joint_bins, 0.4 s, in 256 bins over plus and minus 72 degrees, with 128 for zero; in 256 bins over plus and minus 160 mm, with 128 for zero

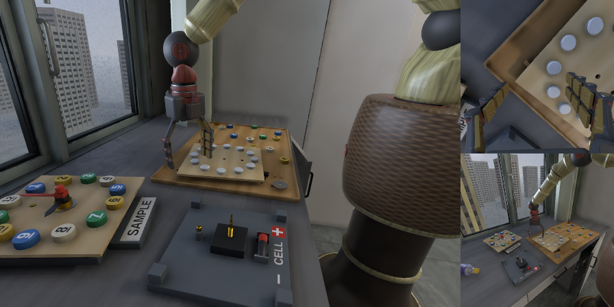R joints -29 44 28 68 -2 43 -122, 622 324 61, -3 -5 -100, -44 -89 6, 102. Torso joints 263. Base. Camera 300 835 334, 34 -86 -39, -92 -38 5

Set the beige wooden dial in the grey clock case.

128 131 129 127 128 126 128 198 128 128 128 128
